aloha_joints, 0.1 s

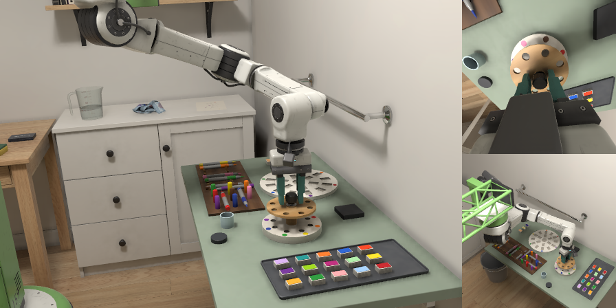R joints -29 69 103 95 -68 -79 -152, 729 -178 848, 0 0 -100, 99 -15 0, 37. Torso joints 487. Base. Camera 402 -1222 1334, 16 93 -32, 98 -19 -5
[-0.503, 1.208, 1.804, 1.651, -1.181, -1.384, -2.646, 0.39, 0.487, 0.000, 0.000, 0.000]

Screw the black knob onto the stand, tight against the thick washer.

[-0.499, 1.214, 1.815, 1.648, -1.183, -1.373, -2.653, 0.00, 0.488, 0.000, 0.000, 0.000]
